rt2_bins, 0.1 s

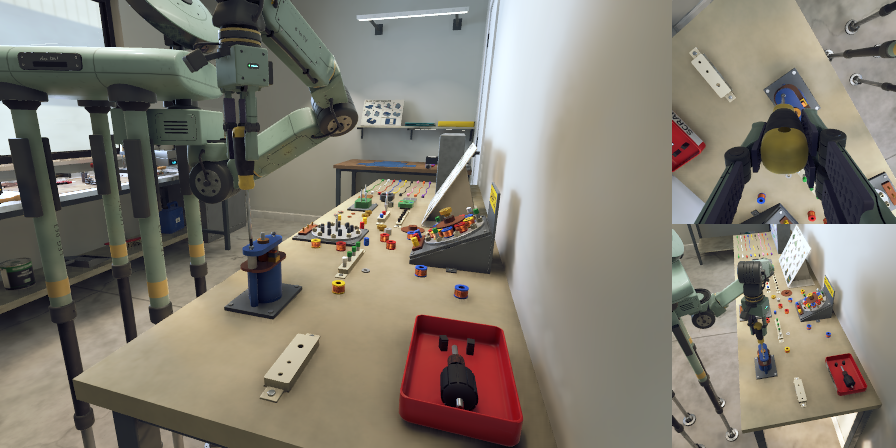R 379 -357 291, 0 0 -100, -58 81 -1, 31. Base. Camera 509 -975 331, 3 96 -26, 100 -3 1

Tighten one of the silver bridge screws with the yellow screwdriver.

0 128 128 128 128 129 84 209 128 128 128
